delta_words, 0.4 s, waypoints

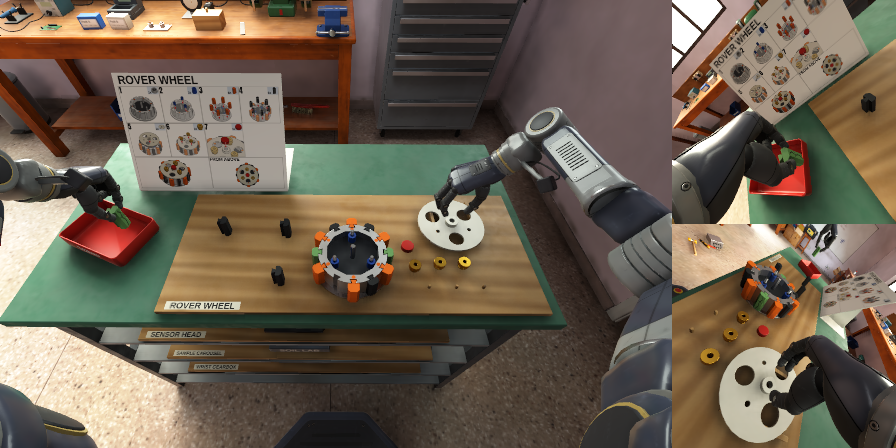R 285 554 474, -1 100 0, -100 -1 1, 38, tips 15 20 125, 24 73 125, 6 73 125, -10 40 66, -21 39 59. L -456 481 410, 1 100 -1, -2 -1 -100, 8, tips 16 -31 124, 16 -63 125, 7 -45 63, -11 -43 56, -22 -42 51. Base. Head 0 52. Camera 637, 0 79 61, 100 0 0

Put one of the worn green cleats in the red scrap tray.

R right 0t500500500i500500500m500500500r500501499l500500499 L left 112 down 3 away 31 ccw 30 tipleft 1 close 8t502482494i503518494m500500500r500500500l501501501 B500500500 E500500
